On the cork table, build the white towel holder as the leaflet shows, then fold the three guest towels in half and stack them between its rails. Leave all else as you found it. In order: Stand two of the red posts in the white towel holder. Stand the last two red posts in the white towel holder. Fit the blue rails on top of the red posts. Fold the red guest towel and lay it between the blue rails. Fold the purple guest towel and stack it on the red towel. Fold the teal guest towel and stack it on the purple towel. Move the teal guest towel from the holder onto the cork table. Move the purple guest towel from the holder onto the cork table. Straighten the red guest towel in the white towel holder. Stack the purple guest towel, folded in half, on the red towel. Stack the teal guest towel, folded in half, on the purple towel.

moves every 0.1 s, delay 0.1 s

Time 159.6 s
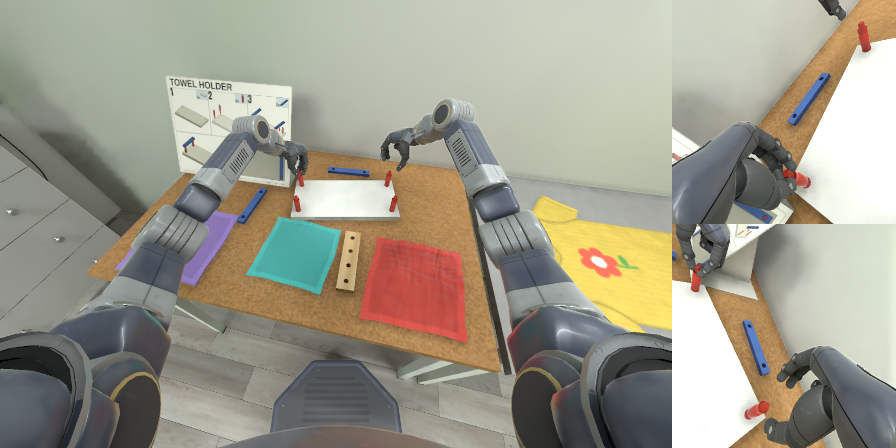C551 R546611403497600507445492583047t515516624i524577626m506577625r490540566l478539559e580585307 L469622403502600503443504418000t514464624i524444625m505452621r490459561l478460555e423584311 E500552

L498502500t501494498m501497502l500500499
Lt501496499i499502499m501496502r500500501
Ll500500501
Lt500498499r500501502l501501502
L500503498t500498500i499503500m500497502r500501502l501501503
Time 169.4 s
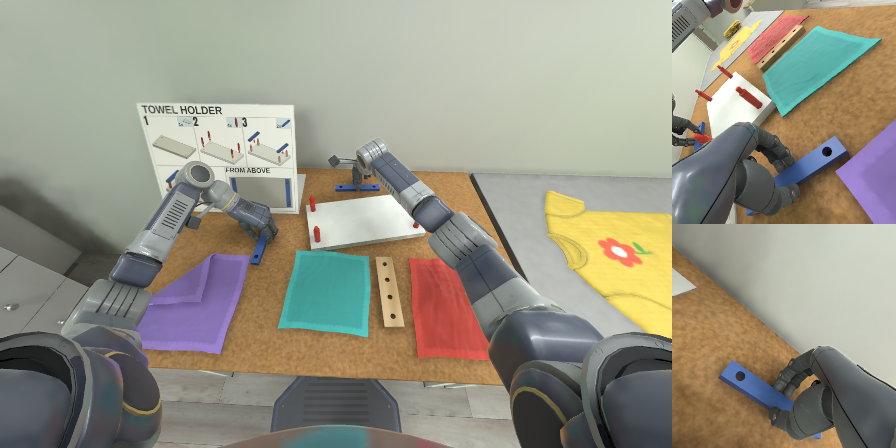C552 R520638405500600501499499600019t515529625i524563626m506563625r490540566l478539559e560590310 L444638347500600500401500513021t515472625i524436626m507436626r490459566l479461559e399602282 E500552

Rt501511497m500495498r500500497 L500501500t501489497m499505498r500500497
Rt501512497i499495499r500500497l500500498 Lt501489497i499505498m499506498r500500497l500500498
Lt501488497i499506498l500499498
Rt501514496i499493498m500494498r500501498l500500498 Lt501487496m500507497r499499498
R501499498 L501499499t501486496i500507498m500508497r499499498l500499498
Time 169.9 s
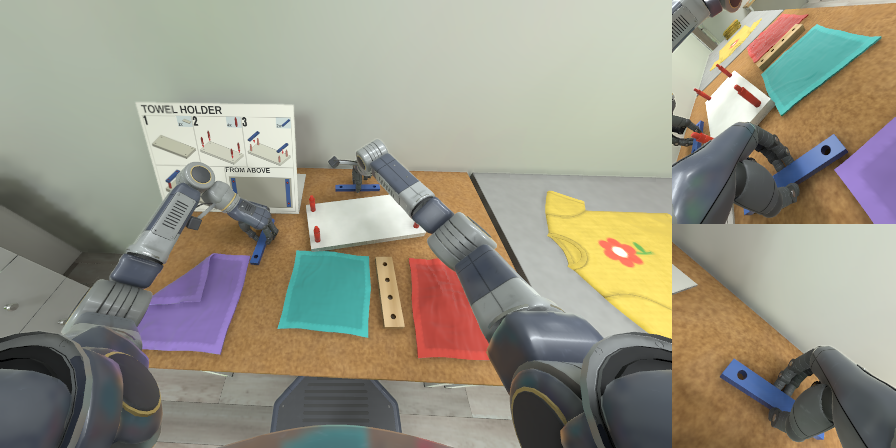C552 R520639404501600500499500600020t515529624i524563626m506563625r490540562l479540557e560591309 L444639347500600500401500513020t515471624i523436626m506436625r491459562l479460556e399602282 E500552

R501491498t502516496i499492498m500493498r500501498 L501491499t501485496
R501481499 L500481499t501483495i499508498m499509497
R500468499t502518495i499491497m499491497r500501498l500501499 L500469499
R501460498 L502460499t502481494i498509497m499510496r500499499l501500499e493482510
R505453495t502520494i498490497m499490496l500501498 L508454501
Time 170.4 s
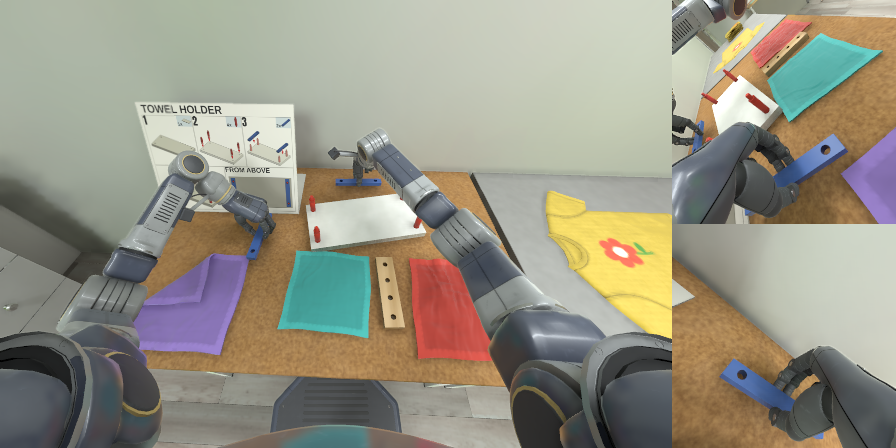C552 R520630404501600500499500600019t515529624i524563626m506563626r490542560l478540555e561588310 L444629346500600500401500513019t515471624i524436626m506437625r490459560l478459554e398599283 E500552

R510453491500499501500e514484504 L515453503500499500500t502479493i499510497m500511496r500499498l500500499
R513466489500494500500t503522493i498489497m500490496r500500498 L529463508500494500500t502478493i499510497
R513482489500488500500t503523492i499488496m500489495l500500499 L542477512500490500500t502477492i499511496m499511495l500500499
R511492491499484500500t503524492i499487496 L549489514500489500500t502476491m499512494r500500499
R510495492499482500500t503525491m499488495r499501499l500501499 L550495515500489500500t502475491i498512496m499513494r500500499e520495521
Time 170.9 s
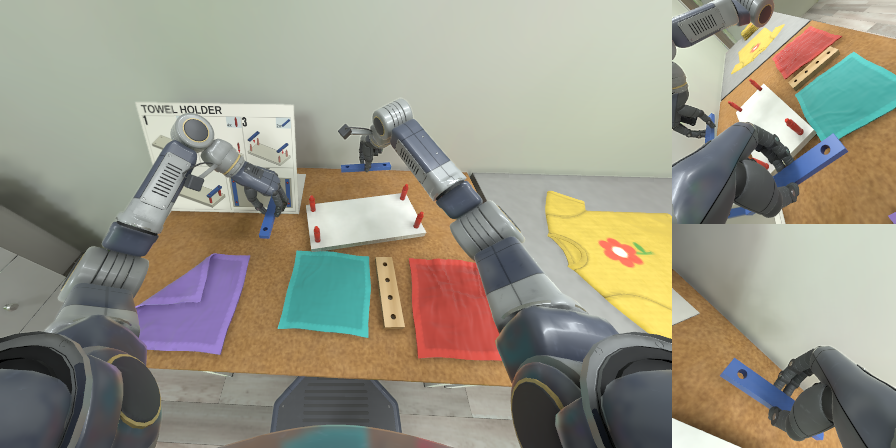C552 R525612400500600501487499599019t516529624i524563626m506563626r490542558l478541553e569584310 L458611351500600500400500503019t515471624i524437625m506437625r490458558l478459553e400591292 E500552

R510496491500481500500r499501498l500501499 L549498514500489500500t503474490r500500499l500499499e520494520
R511497489500481501500 L546499513501490500500t503473490i498513496r500499499e521495518
R513498488500481500500t502524492 L536499510501493500500e518496514
R514498488500481500500 L525499506501495500500m499514494r500499499l500500499
R514499487500482500500t502523492m500489495l501500499 L512499503
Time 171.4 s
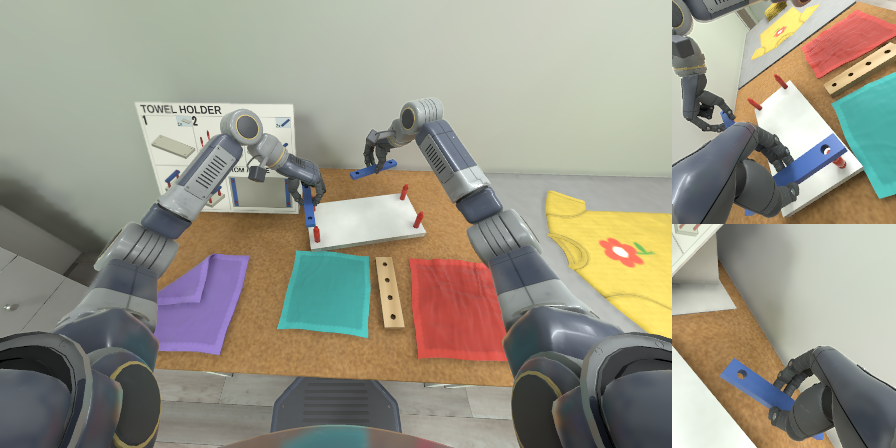C552 R531611394500600500453500588019t515529624i524563626m506563626r489543556l478542552e576586307 L482610358499600500401499486018t515470624i523437625m507437625r490457557l478458552e410587302 E500552

R514499486500482500500i498488496 L503499500500499499500
R515499486500481500500t502522492
R515499487500481500500i498489496m500490496
R515499487499482500500
R515499486499482500500
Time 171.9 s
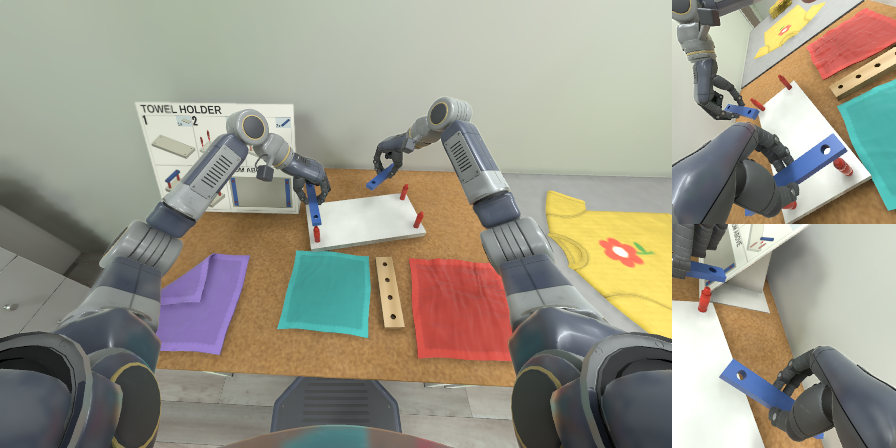C552 R539611388500600500425500566019t515529624i524563626m507563626r490543556l478542551e582587304 L484610358500600500401500484018t515470624i523437625m507437625r490457556l478459551e412587303 E500552

R515498486500481500500t503524491i497488496m499489495
R514498487500481500500
R515499487500482500500t503526491i498487496m499488495
R515499486500481500500t503527490i498486495e505490502
R514499486500481499500m499487494
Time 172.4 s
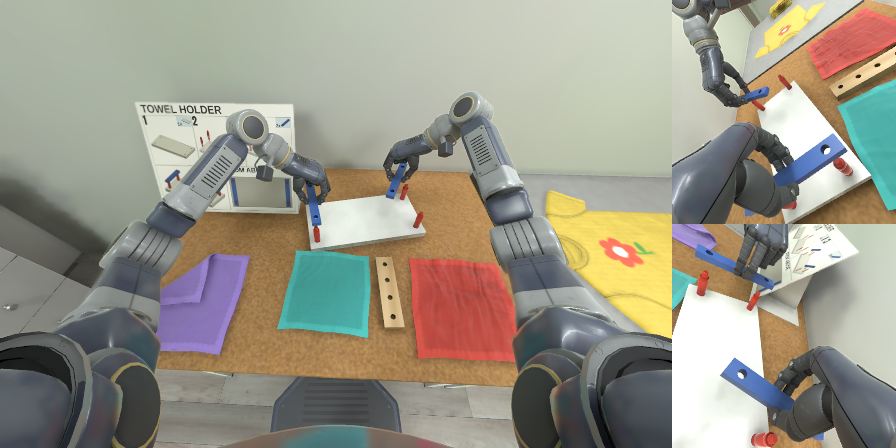C552 R547610381500600500407500536018t516530624i524563626m507563625r490543556l478542551e584585303 L484610358500600500401500484018t515470624i523437625m507437625r490457556l478459551e412587303 E500552

R514499487500482499500t503526490
R514499487500482500500
R515499486499481500500
R514498487499482500500
R512498488500484500500
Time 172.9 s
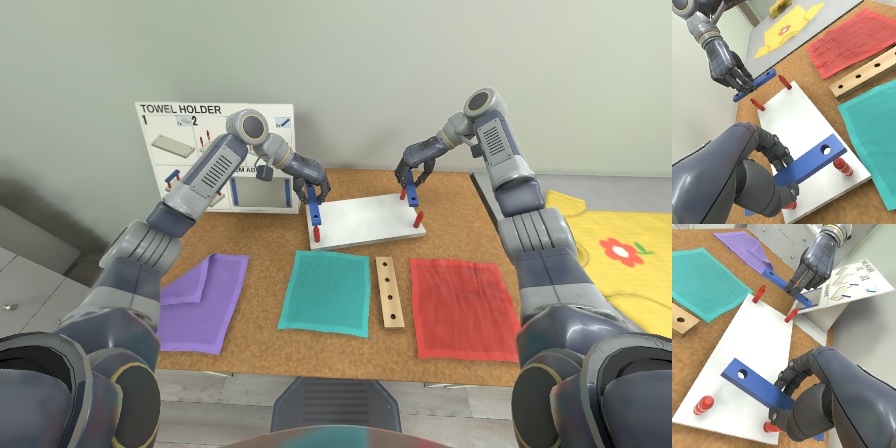C552 R555610374500600500400500502018t516530624i523563626m506563625r490543556l478542551e586580304 L483610358500600500401500484018t515470624i523437625m507437625r490457556l478459551e412587303 E500552

R509499490500487500500 Lt502472489r500500499
R507499493500491500500
R503499495
R501500497500499499500
R500500498
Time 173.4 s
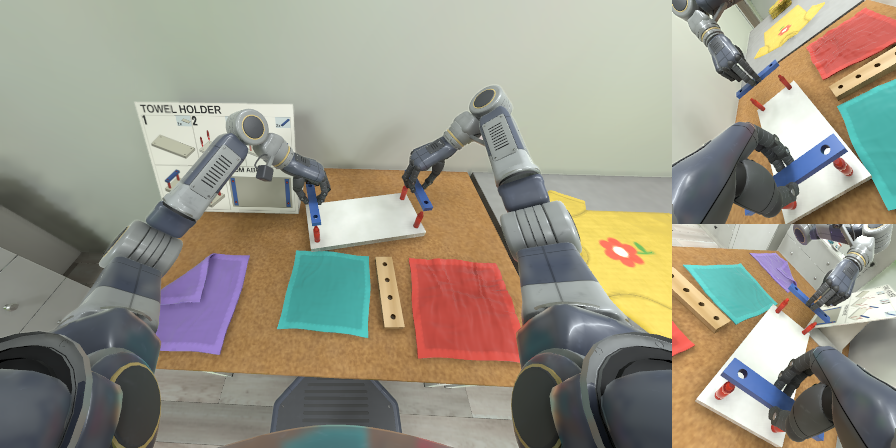C552 R559610370499600500401500484018t516530624i523563626m506563625r490543556l478542551e586578305 L483610358500600500401500484018t515470624i523437625m507437625r490457556l478459551e412587303 E500552

hold
R499499499
hold
hold
L499500499
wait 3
R499506498500498500500 L499506498501501500500
R498513498500497500500 L499513498502501500500
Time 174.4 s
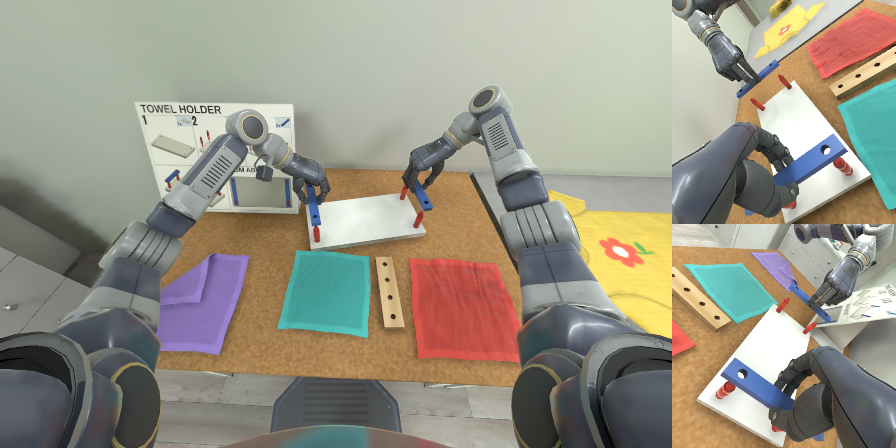C552 R559610371500600500401500484018t516530624i523563626m506563625r490543556l478542551e586577305 L483610358500600500401500484018t515470624i523437625m507437625r490457556l478459551e412587303 E500552

R498515499500497500500 L499514498502501500500
R499512499 L500512498
R500509498 L500510498
R500508498 L500508499
R500508499 L500508499
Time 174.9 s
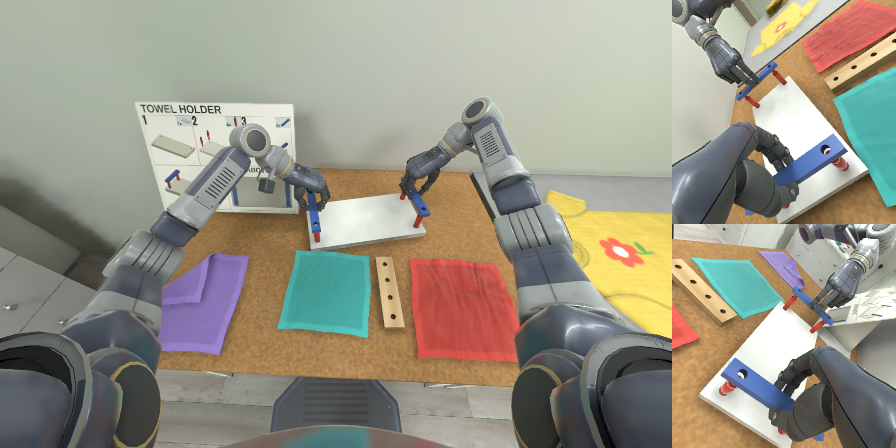C552 R559617370500600500402500480018t516530624i523563626m506563625r490543556l478542551e585580305 L483617358500600502401500485018t515470624i523437625m507437625r490457556l478459551e411592300 E500552

R500508499 L500508499
R500508498t502527490 L500509499
R499507498 L500507499
L499504499t503473490
R500504499 L499504499500500500500
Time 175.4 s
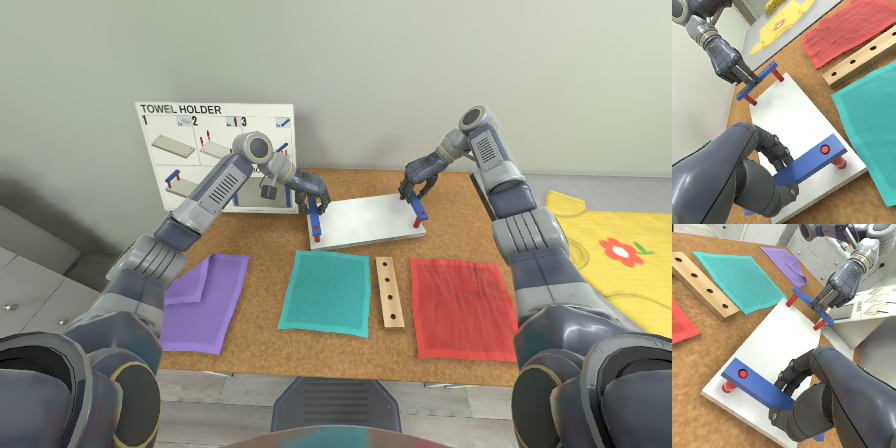C552 R559621371500600500402500481018t515529624i523563625m506562625r490543556l478542551e584582305 L483621358500600502401501485018t515470624i523437625m507437625r490457556l478459551e412594300 E500552

R500504499500500500500
hold
Rt503528489
Rt502521493i499489497m500491497 Lt502479493i499510497m499511495
R500502499t500507498i500496499m500497499 L499502499t501493498i500503499m500504498
R500500499t500499500i500501500m500501500 L499500499t500501500i500499500m500499500
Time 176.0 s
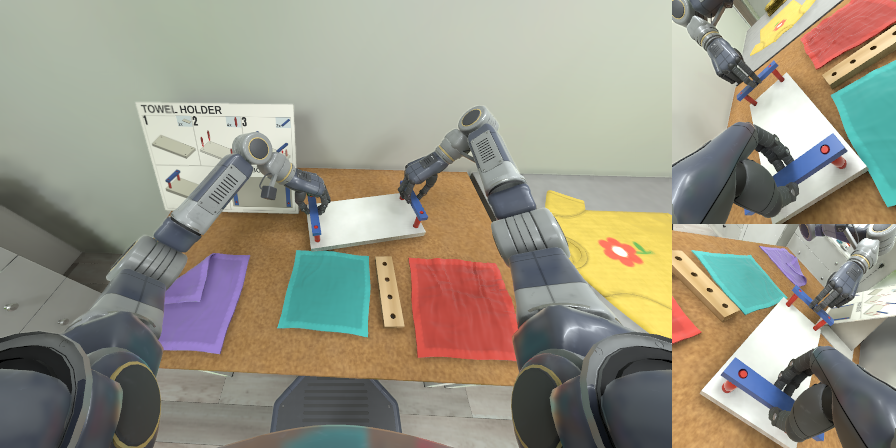C552 R559621371500600501402500481019t515529624i523563626m506562625r490543556l478542551e584582305 L483621359501600503401501485019t515470624i524436625m506437625r490457556l478459551e412594300 E500552

R500500499t500498500i499502500m500502500 Lt500502500i500498500m500498500
R500498499t500497500i499503500m500503500 L500498499t500503500i500497500m500497500
R500488498t500496500i500504500m500504500 L500489498t500504500i500496500m500496500e498491504
R500478498t500489500i500511500m500512500r500500503l500498504 L500479498t500511500i500489500m500489500r500502504l501501504
R499475498t500487500i501514500m500514500r500499504l500499503 L499475499t500514500i500487500m500486500r500501503l501501503
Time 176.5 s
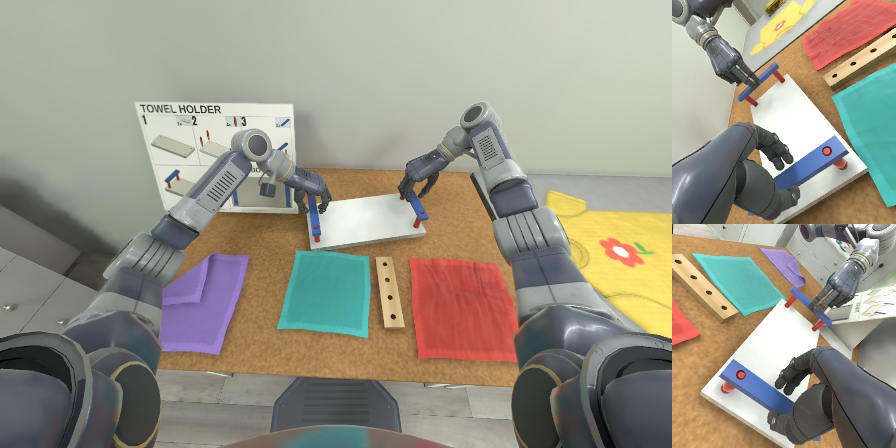C552 R559618370500600500402500481028t515524624i523568626m506567625r490543556l478542551e585581305 L483618358500600502401501485028t515475624i524431626m507432625r490457556l478459551e411593300 E500552

R499478498t500490500m500511500r500498507l501498506 L500478499t500511500r500502507l501502506
R499487499l500500503 L500487499m500495500r500501504l500500503
Rr500501503l500500503 Lr500500504l500500503
R500499499r500500502l500500502 L500499499r500500502l500500502
Rr500500502e500496501 Lr500500502
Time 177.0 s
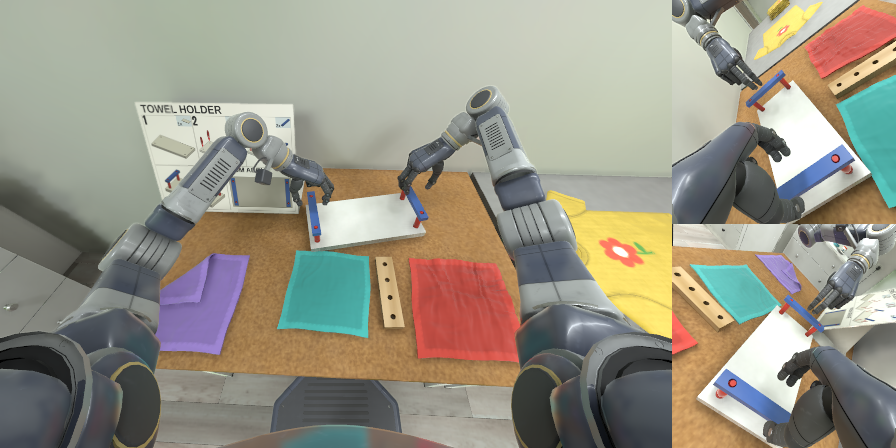C552 R559611371500600500402500481053t515513624i524580626m506580625r490541563l478540557e585577306 L483610358500600502401501485053t515487624i524420626m507419625r490459563l478460557e411588302 E500552

Lr500500502
Rl501500501 Lr500500502l501500501
Rr500499501 Lr500501501
hold
Rl500499501 Li500498500m500501500
Lt500505501i498492501m499511495
Lt500514501i495483501m498529479
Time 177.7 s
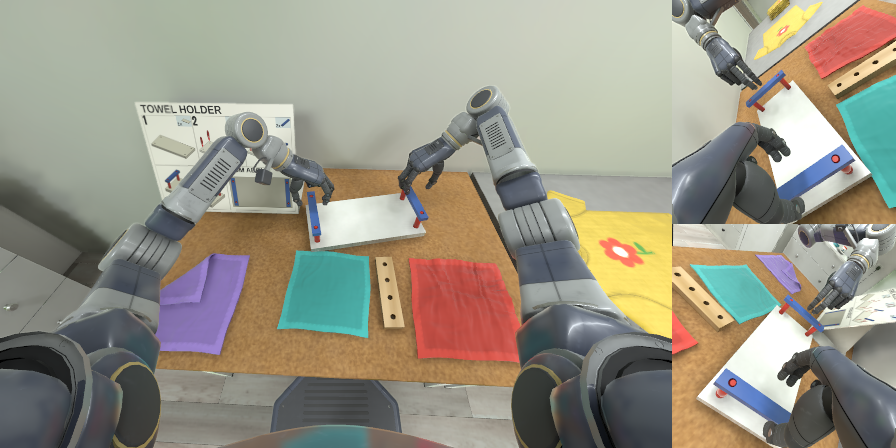C552 R559610371500600500402500481053t515512624i524580626m506580625r490540566l479539559e585577306 L483610358500600502401501485053t515488624i524419626m507419625r490460566l479460559e411588302 E500552

Lt500521500i494480499m499534460
Lt500519498i494485497m501523458
Li496492497m501509475
hold
Lm500500495
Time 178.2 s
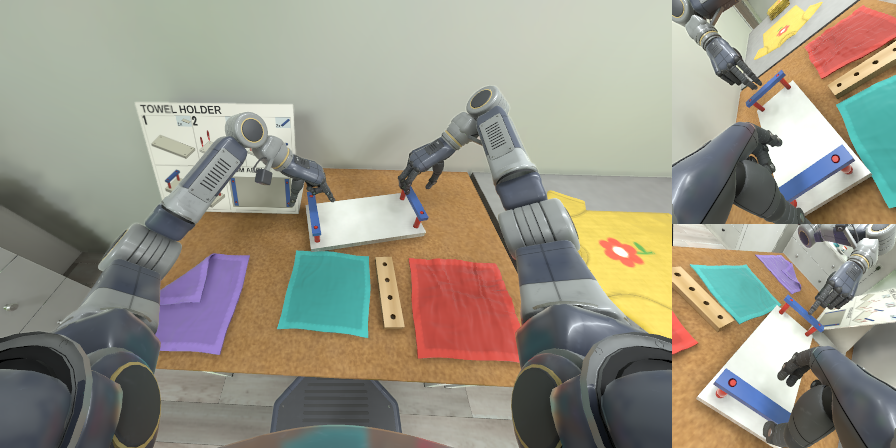C552 R559610371500600500402500481053t515512624i524580626m506580625r490540566l478539560e585577306 L483610358500600502401501485070t515511623i516396624m506457579r490460566l479460559e411588302 E500552

hold
Ri500502500
Rt500495501i498508501m499489495
Rt500486501i495516501m499474481
Rt500479499i493520498m499467462
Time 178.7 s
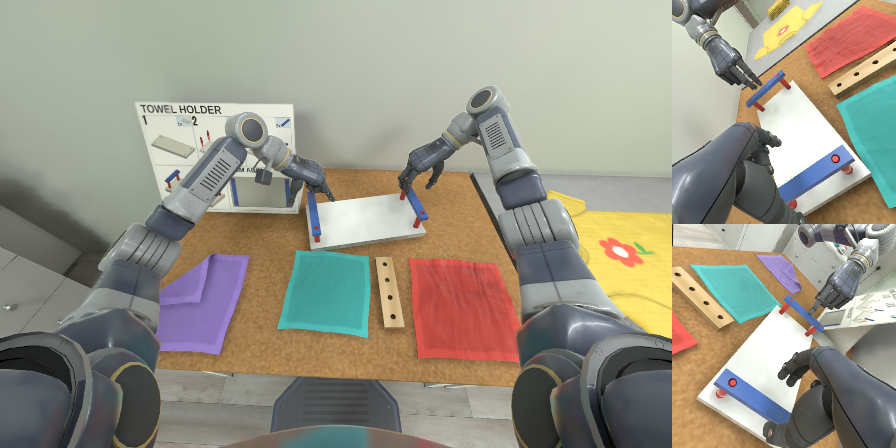C552 R559610371500600500402500481054t515511625i523583626m506578624r490540566l478539560e585577306 L483610358500600502401501485071t515512623i516397624m506456574r490460566l479460559e411588302 E500552

Rt500481498i494516497m500477458
Ri498509498m500490472
Ri498503499m501498487
Ri499500500m501499495
hold
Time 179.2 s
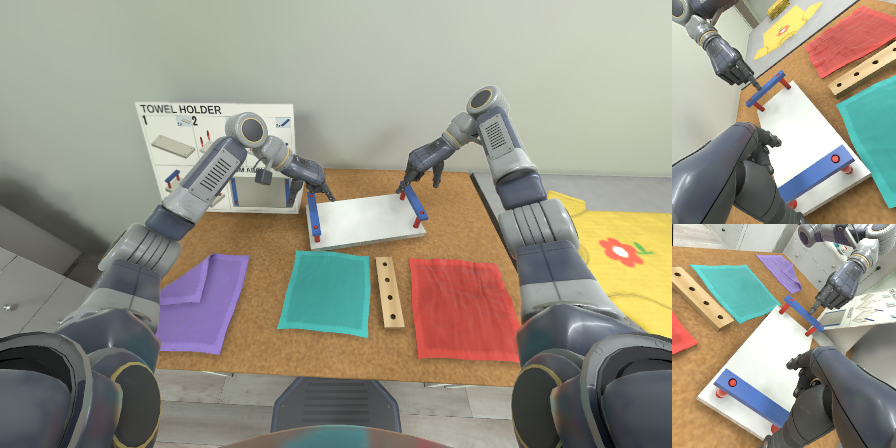C552 R559610371500600500402500481071t515488623i516605624m505544577r490540566l478539560e585577306 L483610358500600502401501485071t515512623i516397624m506456574r490460566l479460559e411588302 E500552

hold
R503499493500503500500t500506502i500498501 L508499494500497500500t500493502i499502501
R508499487500507500500t500516501i500489501 L519499489500494500500t500485502i499511501
R514499480500512501500i500489501 L531498483500491500500t500485501i500512501
R518498475500515501500t500511499i500487500 L540497478500489500500t500489500i500512500
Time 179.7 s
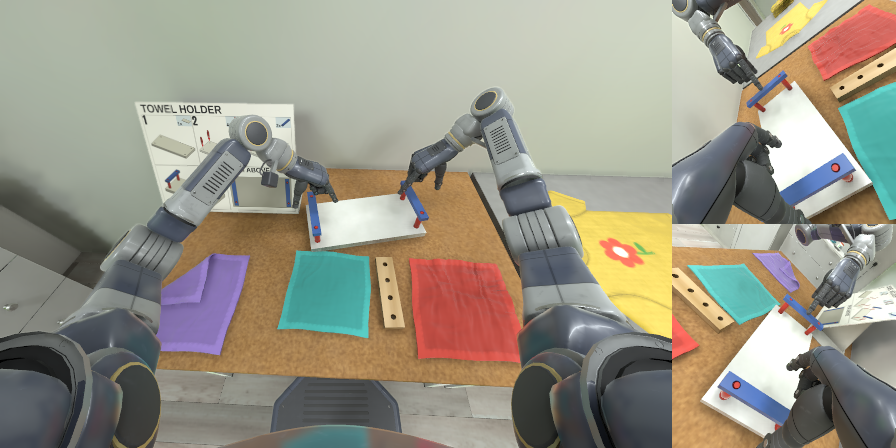C552 R561610368500600500401500485063t515494625i516601625m506543574r490540566l478539560e589580303 L487610356500600502402501481062t515506625i515401626m506456574r490460566l479460559e412589302 E500552

R520498472500516500500t500501500i500496500e524524469 L545497476500488500500t500498500i500499500e514499508
R520498471500517500500t500512500i500485500m500500498r500500498l501501498e522521468 L546498475500487500500t500494500i500508500m500500499r500500499
R520497471500518500500t500506500i500496500m500501500r501500500l501500500e523516466 L546498475500486499500t500497500i500503500m501500500r500500501
R520497471499518500500t500515499i500488500m500500498r500501499l500500499e521513465 L546497475500486499500i500502499
R520498470499517500500t500496500i500504500m500500501r500500501l500500501e515515466 L545497475499486500500t500495500i500504500r500499500
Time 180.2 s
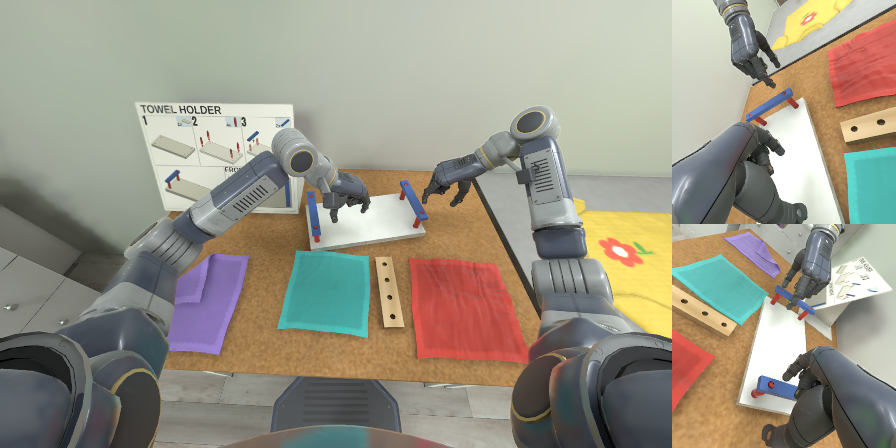C552 R571609354500600501401500517037t515511624i516582625m506544573r490540565l479539559e601593285 L511609344500600502409500459043t515493625i515414626m506456574r490460566l479460559e421589307 E500552

R521498471500517500500e514513465 L545497475499486500500t501484499i501516499m500500497r500500497l500500498
R521498471500517500500e515509464 L545498475500486499500t500498500i500505500m499500500r500500499l500501500
R520498471500517500500t500497500e510509465 L545498476500486499500t500506500i500494500r500500501
R518498472499517500500 L544499477500485500500
R517499474499518500500 L541502477500483499500m500500501l500500501
